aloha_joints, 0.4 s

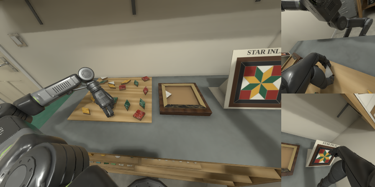R joints 134 18 -83 56 -95 95 -142, 599 -116 1229, 0 0 -100, 100 0 0, 96, tips 15 -12 123, 21 106 124, 4 106 125, -13 107 122, -28 104 102. L joints 116 104 -104 111 124 -94 -88, 269 427 871, 0 0 -100, 15 99 0, 31, tips 16 -25 124, 24 -70 125, 6 -73 125, -10 -40 62, -21 -40 56. Torso joints 196. Base. Head 36 35. Camera 136 54 1287, 57 48 -66, 58 -81 -8
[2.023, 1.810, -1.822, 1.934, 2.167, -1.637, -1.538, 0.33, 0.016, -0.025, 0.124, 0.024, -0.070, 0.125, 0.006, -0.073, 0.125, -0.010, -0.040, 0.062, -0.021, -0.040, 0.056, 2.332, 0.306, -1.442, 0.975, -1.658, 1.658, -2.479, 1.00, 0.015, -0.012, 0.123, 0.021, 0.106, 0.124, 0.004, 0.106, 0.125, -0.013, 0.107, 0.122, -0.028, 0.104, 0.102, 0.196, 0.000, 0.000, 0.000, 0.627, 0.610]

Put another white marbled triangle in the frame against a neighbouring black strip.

[2.034, 1.807, -1.778, 1.936, 2.188, -1.677, -1.505, 0.16, 0.016, -0.034, 0.121, 0.023, -0.065, 0.124, 0.006, -0.065, 0.123, -0.010, -0.041, 0.058, -0.021, -0.041, 0.053, 2.332, 0.306, -1.442, 0.975, -1.658, 1.658, -2.479, 1.00, 0.015, -0.012, 0.123, 0.021, 0.106, 0.124, 0.004, 0.106, 0.125, -0.013, 0.107, 0.122, -0.028, 0.104, 0.102, 0.196, 0.000, 0.000, 0.000, 0.627, 0.610]
